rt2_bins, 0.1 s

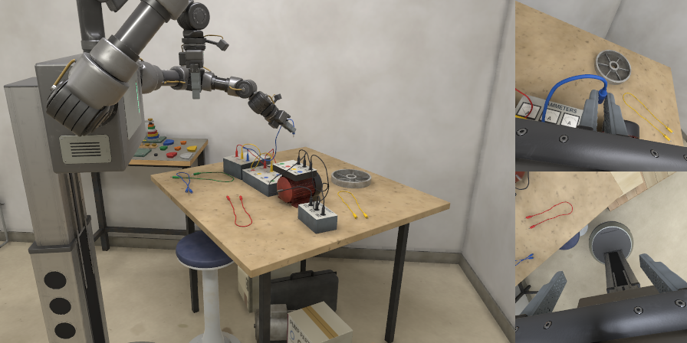R 312 55 524, 0 0 -100, 0 -100 0, 110. L 697 570 273, 72 27 -64, 46 -87 15, 10. Base. Camera 367 -1183 709, 10 94 -34, 99 -10 0

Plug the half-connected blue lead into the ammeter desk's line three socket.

0 128 128 128 128 128 128 0 122 124 114 135 128 127 254 128 128 128
